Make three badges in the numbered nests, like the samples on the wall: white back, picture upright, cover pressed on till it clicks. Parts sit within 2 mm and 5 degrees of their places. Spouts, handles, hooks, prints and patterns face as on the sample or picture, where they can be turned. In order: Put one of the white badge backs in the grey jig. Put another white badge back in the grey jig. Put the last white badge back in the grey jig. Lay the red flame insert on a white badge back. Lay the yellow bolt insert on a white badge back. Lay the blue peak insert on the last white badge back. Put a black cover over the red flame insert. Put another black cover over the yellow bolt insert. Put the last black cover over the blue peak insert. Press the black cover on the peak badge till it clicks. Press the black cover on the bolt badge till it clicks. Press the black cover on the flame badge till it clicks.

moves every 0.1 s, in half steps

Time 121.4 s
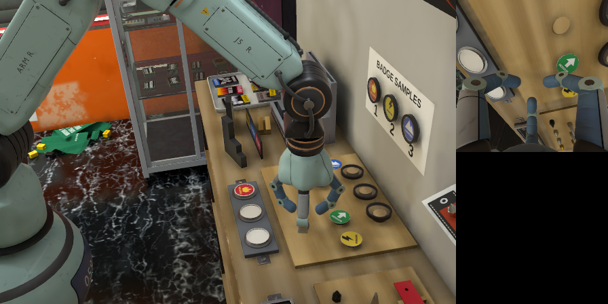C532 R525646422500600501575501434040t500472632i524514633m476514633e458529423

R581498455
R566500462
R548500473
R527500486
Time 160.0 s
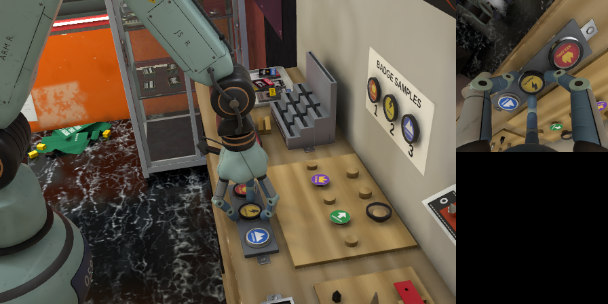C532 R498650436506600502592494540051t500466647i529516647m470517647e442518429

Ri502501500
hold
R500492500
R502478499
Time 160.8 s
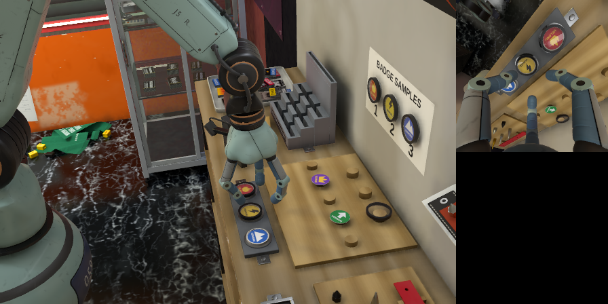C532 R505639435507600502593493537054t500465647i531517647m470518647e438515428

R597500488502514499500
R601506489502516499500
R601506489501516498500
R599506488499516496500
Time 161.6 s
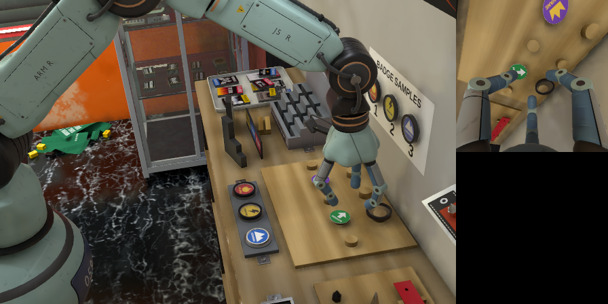C532 R547641430508600502598492516054t500465647i531517647m470518647e464536427

R572506491499504498500
R550508494499502498500
R527508498
R510504499
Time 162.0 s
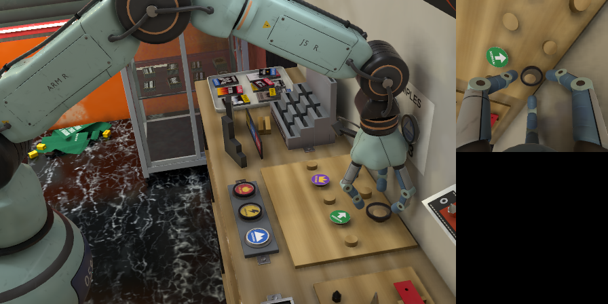C532 R557643429508600502598491515054t500465647i531517647m470518647e472546426

hold
hold
hold
R500512500
R501524502
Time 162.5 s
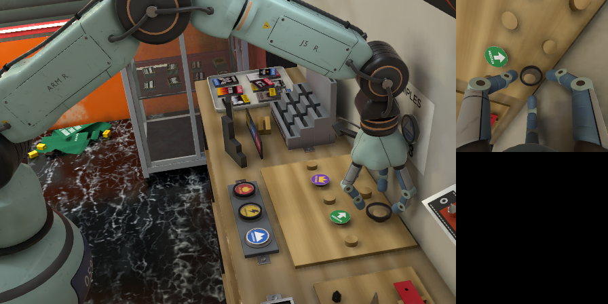C532 R557643429509600502598491515054t500465647i531517647m470518647e472547426

R501530502
R500526500
R500516500
hold
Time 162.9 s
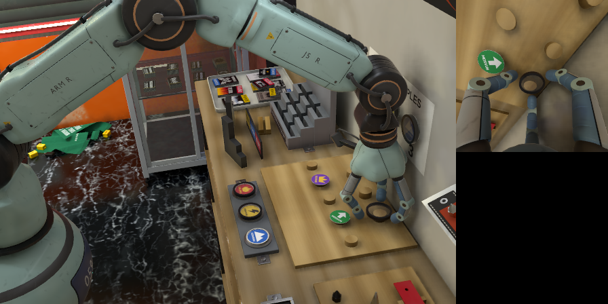C532 R557649429509600502598491515054t500465647i531517647m470518647e473549426

hold
hold
Rt500506500i494497500m504497500
hold
Rt500506500m504497500
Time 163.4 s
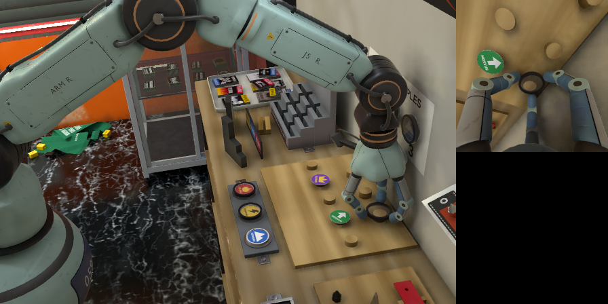C532 R557649429509600502598491515045t500470647i526515647m473515647e473549426

Rt500506500i494497500m504498500
Rt500501500i499499500m502499500
Rt500502499i496498498m503498499
hold
Rt500503499
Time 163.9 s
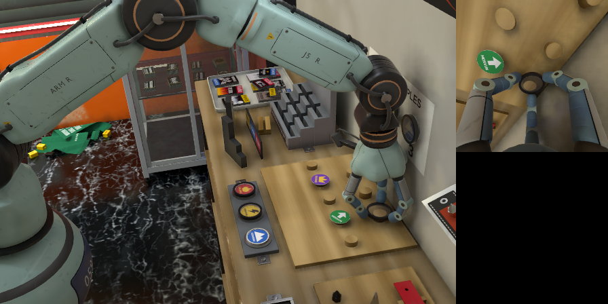C532 R557649429509600502598491515042t500471647i525514647m474515647e473549426

Rm503499499
hold
hold
R500484500
R494466500
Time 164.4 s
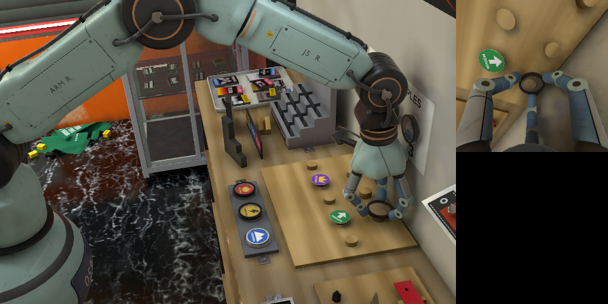C532 R557646429509600502598491515042t500471647i525514647m474515647e473548426

R467460493
R436466488
R412478484
R399492482
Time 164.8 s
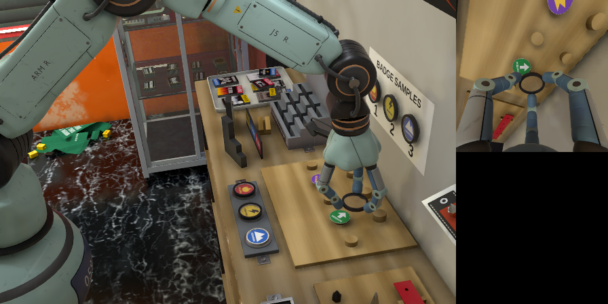C532 R542640427510600502598490515042t500471647i525514647m474515647e464536425

R392500480
R392502480
R392502480
R392502480
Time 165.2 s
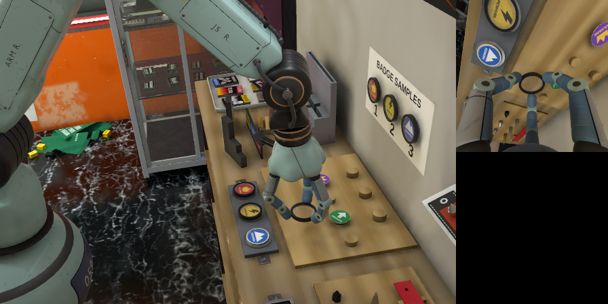C532 R519641422510600502598490515042t500471647i525514647m474515647e449522424

R398502480
R408506484
R434514488
R462520492
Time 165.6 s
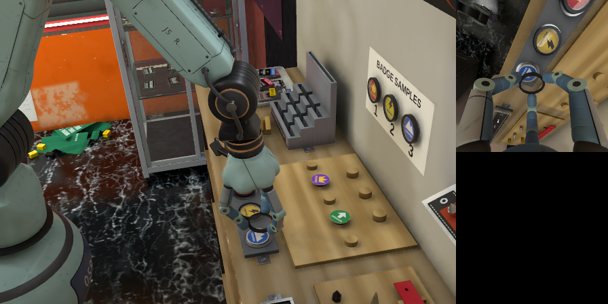C532 R502643419510600502598490515042t500471647i525514647m474515647e439516423

R487514498
hold
hold
hold
R500510500t500502499i498498499
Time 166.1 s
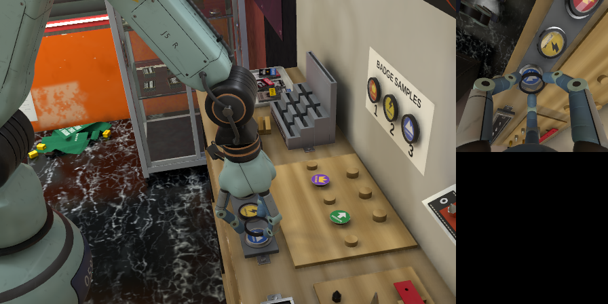C532 R501644419509600502598491515042t500471647i525514647m474515647e439516422

R498518501
R499520502
R501518502500498500500m502499499
R500514500500490500500
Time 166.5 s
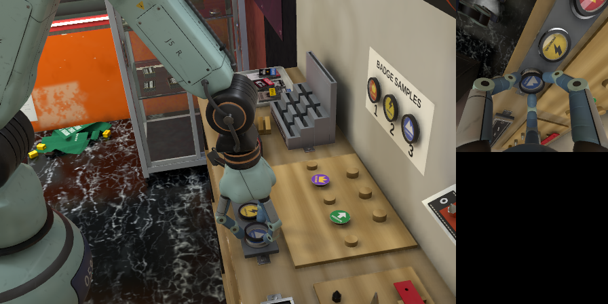C532 R501648419509600502598491516042t500471647i525514647m474515647e442517422

R499508498500482500500i498499500
R499504498500478500500
R500504500500478500500
R500504500500486500500
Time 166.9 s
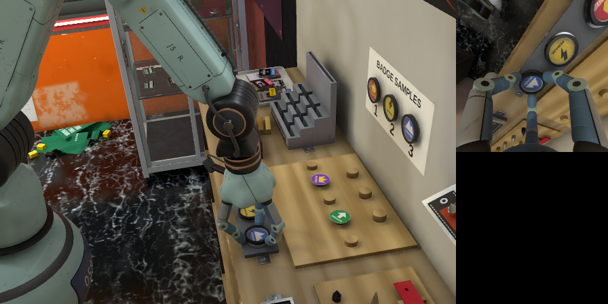C532 R501649419508600503595491530043t500471647i525514647m474515646e443518422

Rt500501500i497499499
hold
hold
Ri499499500m501499500
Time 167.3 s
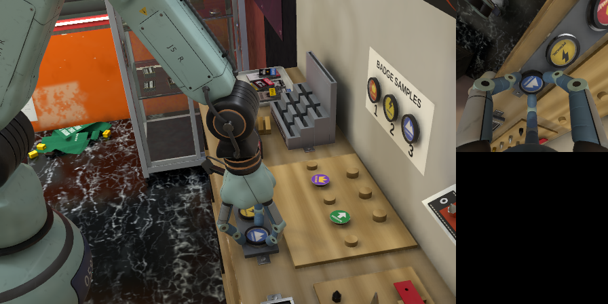C532 R501650419508600503594491532043t500471647i525515647m474515646e443518422

Rt500500499i501500500m501500500
Rt500498500i502501500m498501500
Rt500496500i504502500m496502500
Rt500495500i504502500m496502500
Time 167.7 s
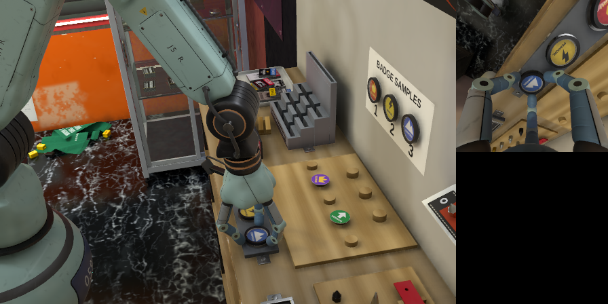C532 R501650419508600503594491532047t500469646i527516647m472516647e443518422

Rt500496500i504502500m498501500
Ri502501500
hold
R500496500
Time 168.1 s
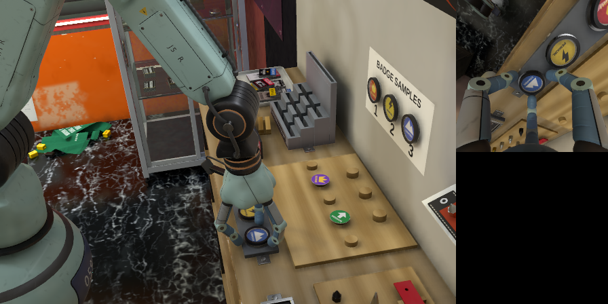C532 R501650419508600503594491532053t500466647i530517647m470517647e443518422

R500488500
R501482502501500502500
R501482502498500507500
R502486499
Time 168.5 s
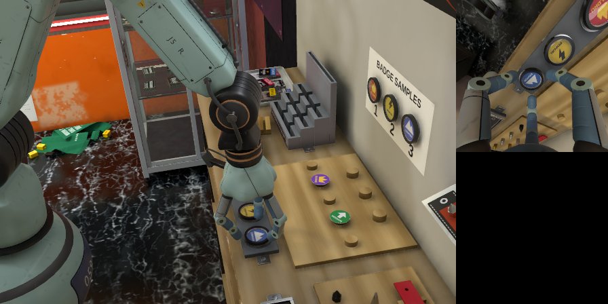C532 R501646419506600502595494532054t500465647i530517647m470517647e441517422

R502494499499500502500
hold
hold
Rt500505500i494497499m504498500
hold
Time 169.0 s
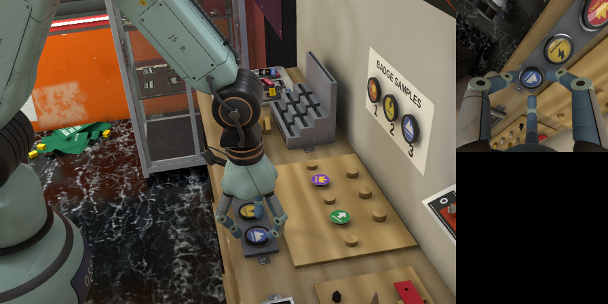C532 R501646419505600502595495532051t500467647i529517647m471517647e441517422

Rt500505500m504498500
Rt500505500i496498500m504497500
Rt500505500i496498500m504497500
Rt500505500i496498500m504497500
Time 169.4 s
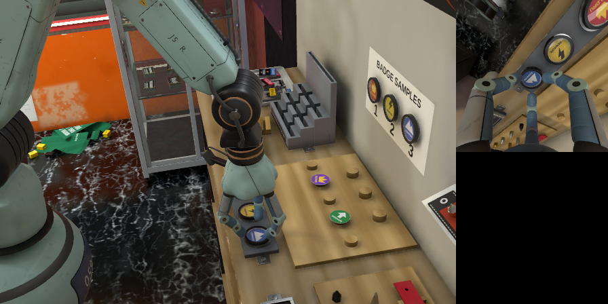C532 R501646419505600502595495532038t500474646i523514646m476514647e441517422

Rt500505500i496498500m505498500
Rt500505500i496498500m505498500
Rt500505500i496497500m505498500
Rt500505500i496497500m504497500
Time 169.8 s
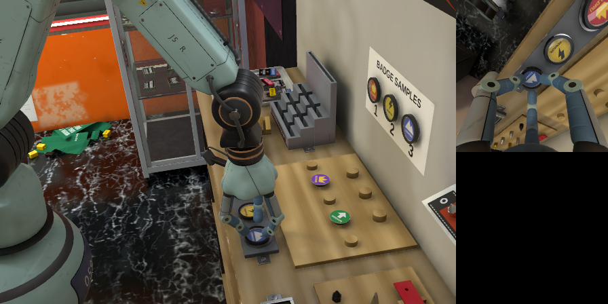C532 R501646419505600502595495532026t500480646i519511646m481511647e441517422

Rt500505500i496497500m504497500
Rt500505500i496498500m504497500
Rt500505500i496498500m505497500
Rt500505500i496498500m505497500
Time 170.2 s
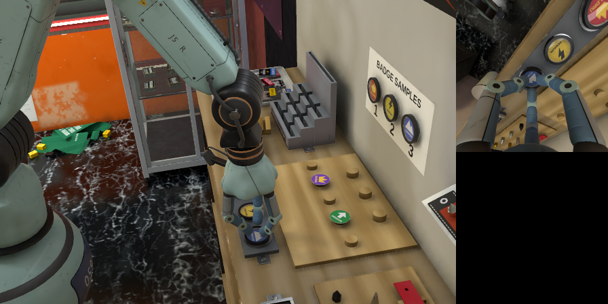C532 R501646419505600502595494532015t500486647i514508647m486508647e441517422

Rt500505500i496498500m505497500
Rt500505500i496497500m505497500
Rt500505500i496497500m505497500
Rt500505500i495497500m505497500
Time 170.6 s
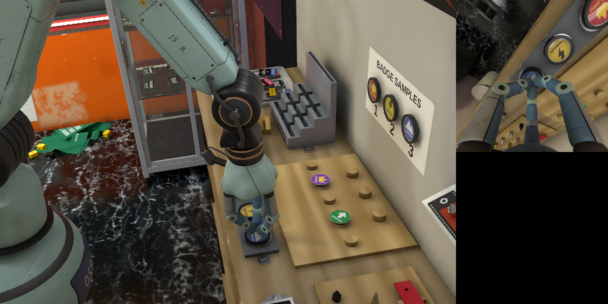C532 R501646419505600502595495532003t500493647i510505647m492505647e441517422

R500504500499500502500i495498500m505497499
R501510498499500504500i495497500
R501516498497500505500t500504498i496497498m506496497
R502516499497500505500t500505498i496497497
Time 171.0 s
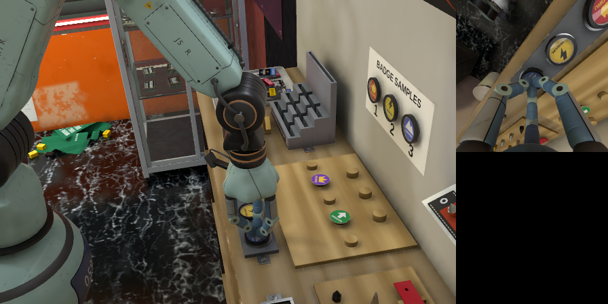C532 R501647419503600501595497532000t500493648i507504648m493504648e443518422

R500520500499500504500
R500526500i495498497m506497497
R500528500
hold
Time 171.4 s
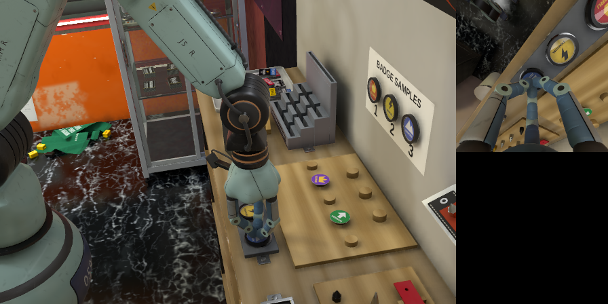C532 R501648419501600500595499532000t500494647i507505647m493505647e445519422

hold
hold
R500512500
R499500504
R497486524
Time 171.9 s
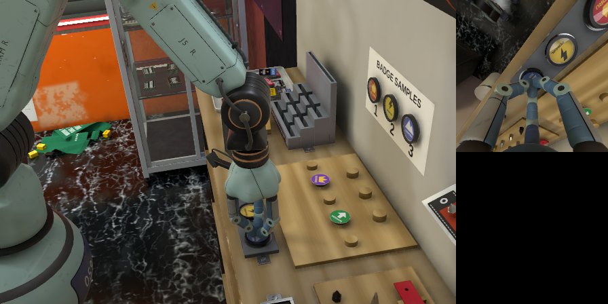C532 R501647419501600500595499532000t500494648i507505647m493505648e444519423

R493476546
R488480566t500504498
R489494576
R492510559
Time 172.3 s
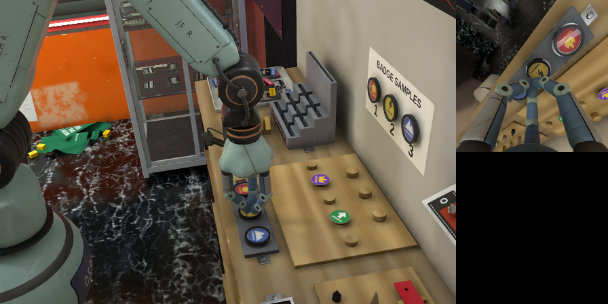C532 R499645433501600500595499532000t500494648i507505647m493505648e441517427

R495520533
R498524513
R499522504
R500520500
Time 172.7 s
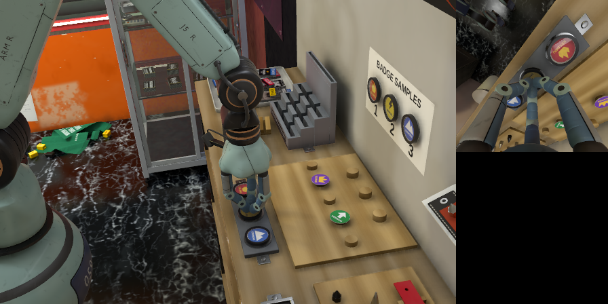C532 R498648436501600500595499532000t500494647i507505647m494504647e443518429

R500526500
R500528500
hold
hold
R500512500
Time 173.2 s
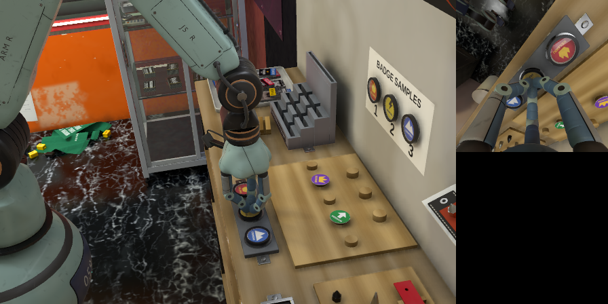C532 R498648436501600500595499532000t500494647i507505647m494505647e443518429

R499500504
R497486524
R493476546
R490478565
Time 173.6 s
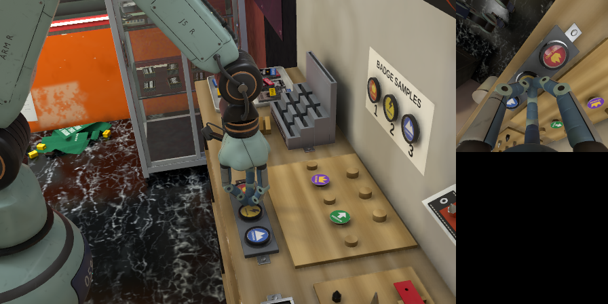C532 R497645441501600500595499532000t500494647i507505647m494505648e441517431

R489494574
R492512557
R496522535
R498524513
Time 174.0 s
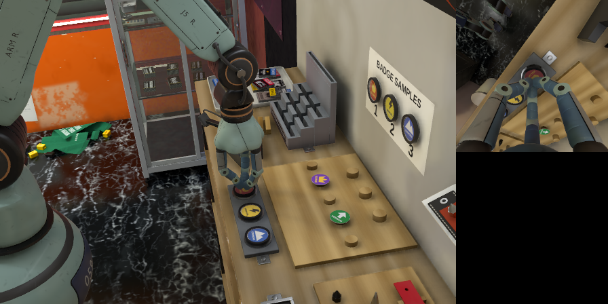C532 R496647453501600500595499532000t500494648i507505647m494505648e441518435

R499520502
R499520498
R499528498
hold
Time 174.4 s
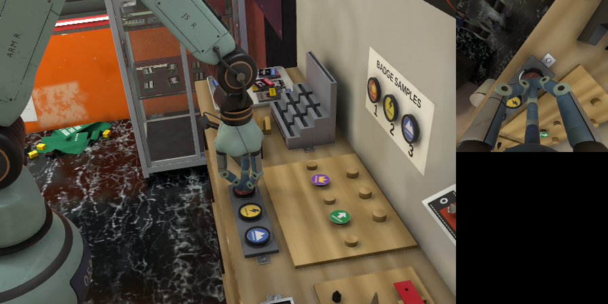C532 R496648454501600501595499532000t500494647i507505647m494505647e442519436

hold
hold
R500524500
R500514500
R499502498
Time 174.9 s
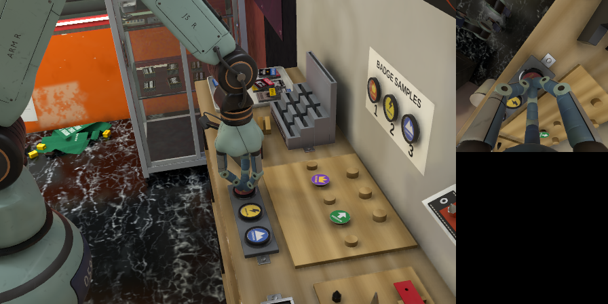C532 R496648454501600501595499532000t500494647i507505647m494505647e442519436

R499490498
R499480498
R500482500
hold
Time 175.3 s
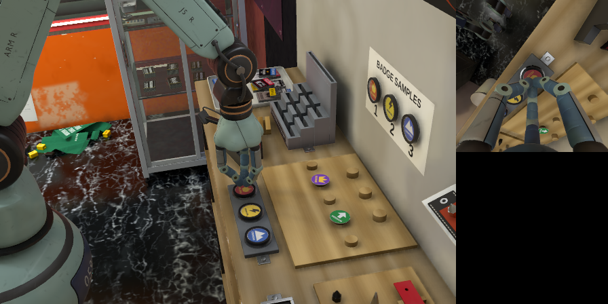C532 R495645454501600501595499532000t500494647i507505647m494505648e440517435

R500500500
hold
R499498498500498500500t500503498i496497498m505496497
R501486498500486500500t500485505i512506505m489505504
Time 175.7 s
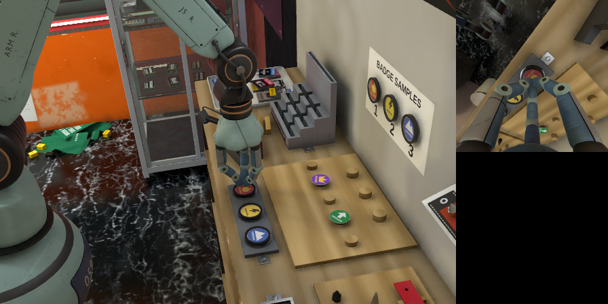C532 R495644453501600501594499534000t500493648i508505647m493505648e440517435

R504472493500470500500t500452507i541523506m459523506
R509458474498448501500t500435501i555532502m442533501
R516448456498426501500t500449496i550529494m451528495
R522450441500416500500t500467492m469518492
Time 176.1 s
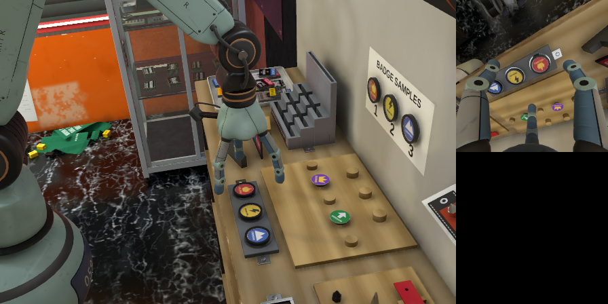C532 R498635447501600500571499571128t500428651i563536650m438535651e436514432

R523458437500420500500
R518470449498438501500
R513480467498458501500m498501499
R506492486500480500500
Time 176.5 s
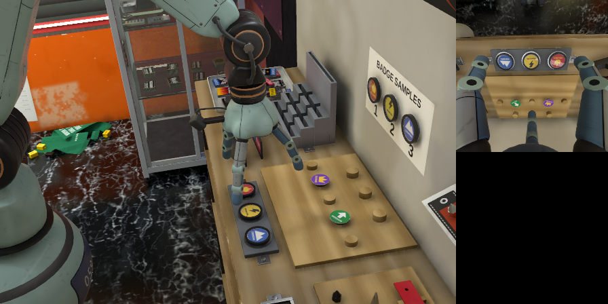C532 R502629437501600500537499593142t500417647i571541647m429541647e433513428

R503498495500494500500t500501500
hold
hold
hold
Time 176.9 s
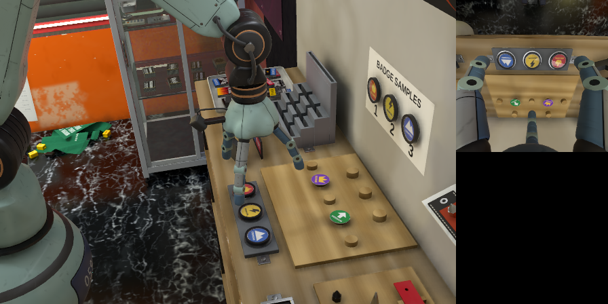C532 R502629437500600500536499593142t500418647i571541646m429541647e433513428

hold
hold
hold
hold
